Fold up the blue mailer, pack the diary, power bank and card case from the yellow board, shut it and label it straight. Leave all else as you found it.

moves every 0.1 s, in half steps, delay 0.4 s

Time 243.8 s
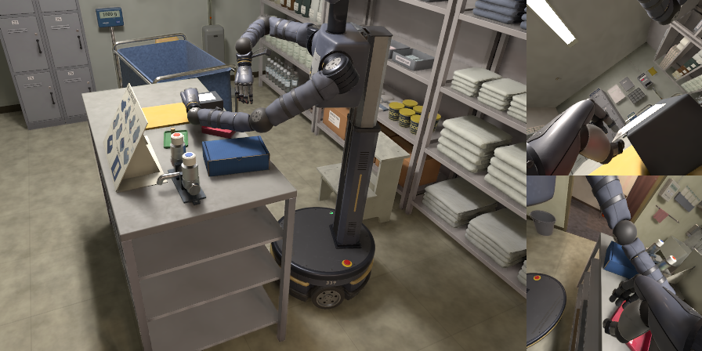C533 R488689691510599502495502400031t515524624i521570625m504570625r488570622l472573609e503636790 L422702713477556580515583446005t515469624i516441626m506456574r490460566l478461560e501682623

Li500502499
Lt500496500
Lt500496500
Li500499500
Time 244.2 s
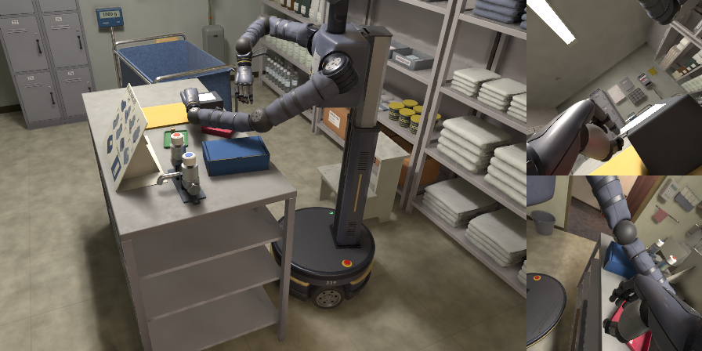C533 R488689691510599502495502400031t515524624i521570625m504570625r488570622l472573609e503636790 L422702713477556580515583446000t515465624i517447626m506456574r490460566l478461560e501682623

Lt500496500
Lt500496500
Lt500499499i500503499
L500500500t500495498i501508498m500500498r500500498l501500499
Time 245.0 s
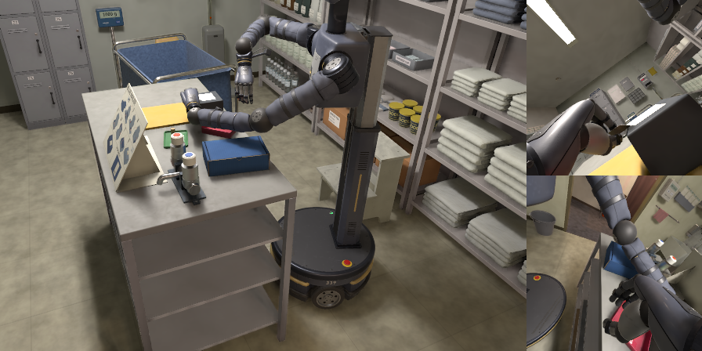C533 R488689691510599502495502400031t515524624i521570625m504570625r488570622l472573609e503636790 L422702713477556580515583446000t515460624i516446625m506456574r490460566l479461559e501682623

L500482498t501489496m500500497l501500498
L502468498m500500497r500500497l500500498
L500454496502500500500m500500497l500500498
L500432490508500502500m500500497r500499497l500500498
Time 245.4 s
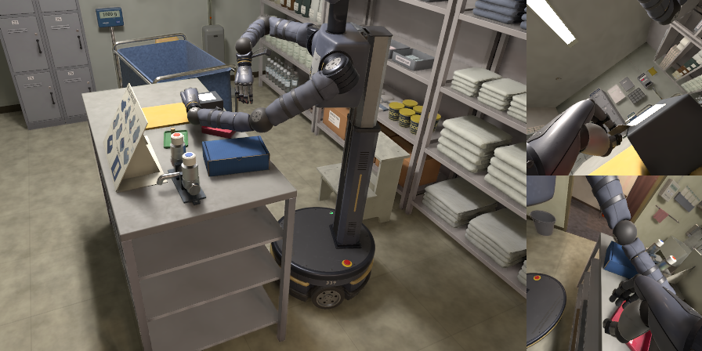C533 R488689691510599502495502400031t515524624i521570625m504570625r488570622l472573609e503636790 L422701713477556580515583446000t516458623i517448625m506456570r490460562l479461556e501682623

L501416486514500503500m500500497l500499498
L501426488514500503500e497492474
L502446490510500504500m500499497r499499499l500499499
L500470496
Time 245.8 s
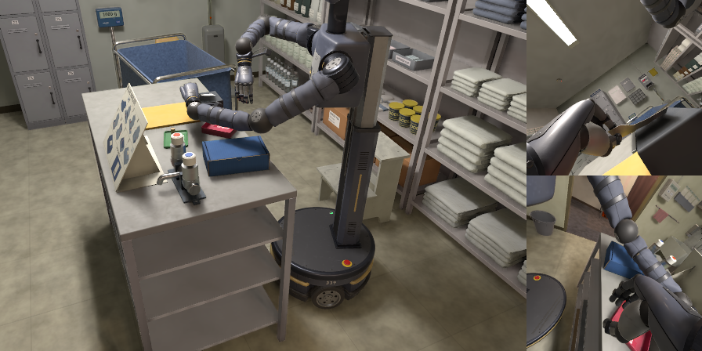C533 R488689691510599502495502400031t515524624i521570625m504570625r488570622l472573609e503636790 L422691712477554581515584448000t515458623i517448625m506456566r491460559l479461553e500681619

hold
L500498500502500500500r500499499l500499499
hold
hold
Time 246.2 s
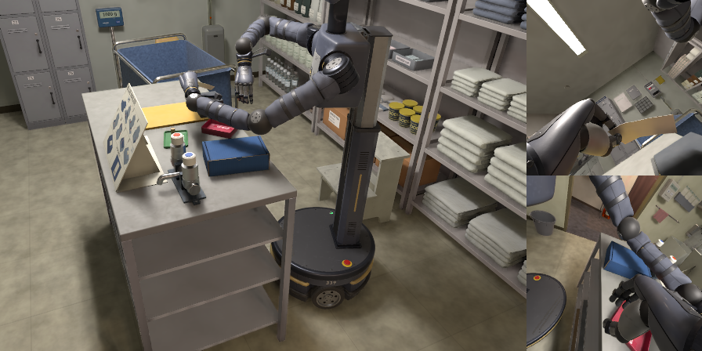C533 R488689691510599502495502400031t515524624i521570625m504570625r488570622l472573609e503636790 L422679710476547585513588454000t515458623i517448625m506455563r490459557l479459552e499679615

B500500501
B500500509
B500500525
R500500498 L500500496 B500500543
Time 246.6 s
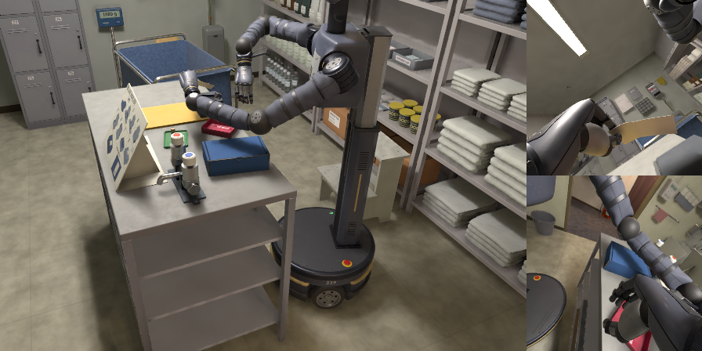C533 R488689691510599502495502400031t515524624i521570625m504570625r488570622l472573609e503636790 L422679710476547585513588455000t515458623i517448625m506455563r490458556l478459551e499680615

R500500494 B500500556
L500500492 B500500565
B500500569
B500500567
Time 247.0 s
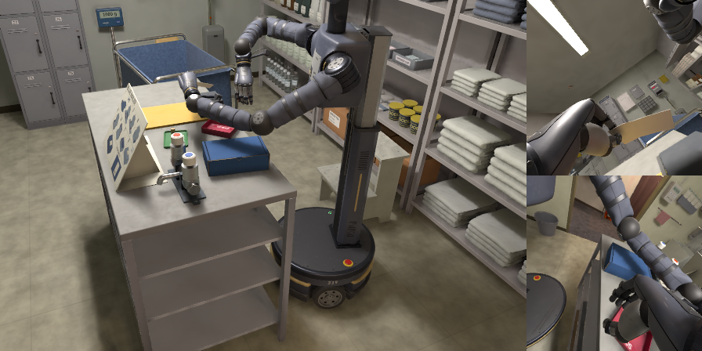C533 R488689685510599502502502400031t515524624i521570625m504570625r488570622l472573609e496636785 L420679700470547583516588456000t515458623i517448625m506455563r490458556l478459551e504680610

B500500560
B500500548
B500500533
L500500504 B500500515
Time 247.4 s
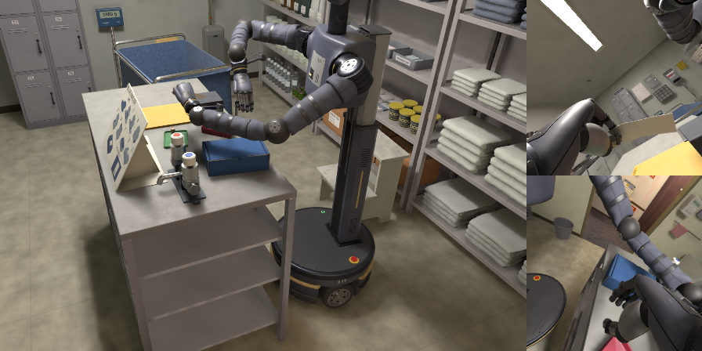C533 R488689665510599504522502402031t515524624i521570625m504570625r488570622l472573609e476636766 L419679667454547576524588460000t515458623i517448625m506455563r490458556l478459551e519680595

R500500504 L498500508
hold
hold
R500500500
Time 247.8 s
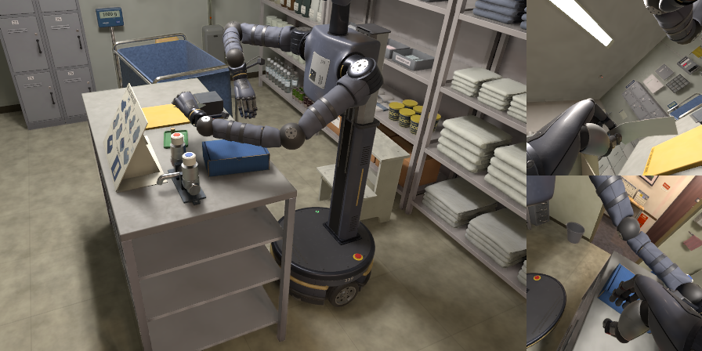C533 R490689655509599506532502405031t515524624i521570625m504570625r488570622l472573609e468636754 L421679649447547571528588463000t515458623i517448625m506455563r490458556l478459551e528680589

hold
hold
hold
L516500489500492500500
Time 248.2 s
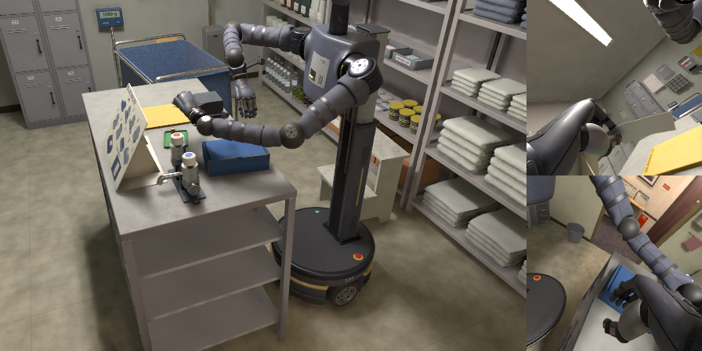C533 R490689656509599505532502405031t515524624i521570625m504570625r488570622l472573609e468636754 L421679651447547571528588463000t515458623i517448625m506455563r490458556l478459551e527680589

L535500476500482502500
L558500461500472502500
L574498453502466502500
L580498448502462502500
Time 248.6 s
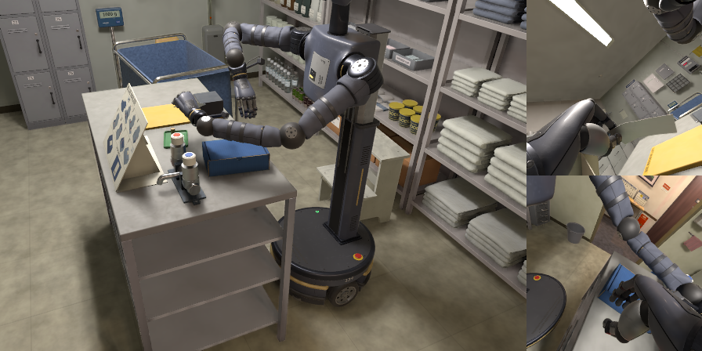C533 R489689656509599505532502405031t515524624i521570625m504570625r488570622l472573609e468636754 L421679650445547569529588463000t515458623i517448625m506455563r490458556l478459551e529681588

L580498450502462504500
L578496452502462504500
L576496452502462502500
L576496450500462502500
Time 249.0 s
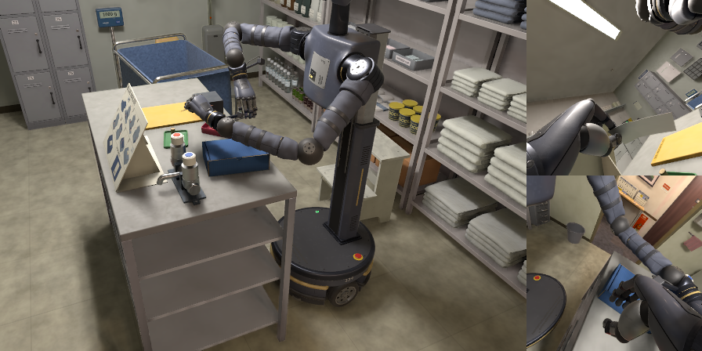C533 R490689656509599505532502405031t515524624i521570625m504570625r488570622l472573609e468636754 L435679639430546554536589472000t515458623i517448625m506455563r490458556l478459551e548690574

L576498450500462504500
L572500453500462504500
L568500455500462502500e568516497
L568498453502462502500e568520505
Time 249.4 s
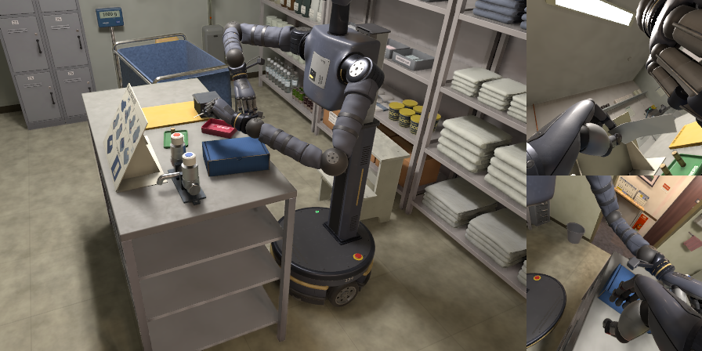C533 R490689656509599505532502405031t515524624i521570625m504570625r488570622l472573609e468636754 L451678628416544532541590483000t515458623i517448625m506455563r490458556l478459551e566690562

L570498451502462502500e571524515
L568500453500464502500e567522517
L560508457500466502500e559518517
L537534472500478502500
